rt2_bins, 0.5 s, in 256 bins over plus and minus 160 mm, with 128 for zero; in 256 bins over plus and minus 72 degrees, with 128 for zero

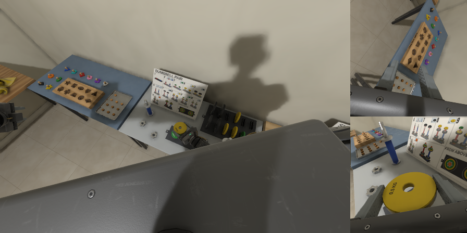R 406 -121 118, 85 40 -34, 43 -90 0, 90. L 538 609 393, 65 28 -71, 76 -25 60, 40. Base. Head -14 62. Camera 113 -15 860, 46 -11 -88, -24 -97 0

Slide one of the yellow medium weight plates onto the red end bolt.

0 128 144 107 133 118 124 70 128 128 128 128 128 128 162 128 128 128 128 128
